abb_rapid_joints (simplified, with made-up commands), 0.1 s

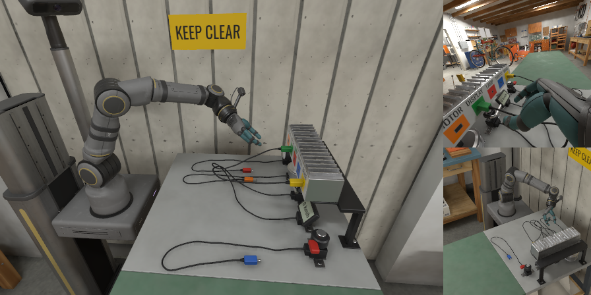R joints 12 18 43 92 104 -74 -16, 581 52 186, 80 -4 -60, -5 -100 0, 21, tips 13 16 104, 13 63 105, 5 37 62. Torso joints 454. Base. Camera 527 -606 536, -8 86 -50, 100 8 -2
MoveAbsJ [11.8,17.9,43.1,91.9,103.7,-73.6,-16.4], v10, fine, tool0;
g_MoveTo 20.8;
Set_thumb [12.7,16.2,104.2];
Set_index [13.1,62.5,105.2];
Set_middle [5.4,36.7,62.2];
Set_torso [454.5];
Set_base [0.0,0.0,0.0];

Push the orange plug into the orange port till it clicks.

MoveAbsJ [13.0,9.2,46.4,99.9,116.2,-77.4,-20.5], v400, fine, tool0;
g_MoveTo 21.0;
Set_thumb [12.7,16.3,104.2];
Set_middle [5.4,36.7,61.5];
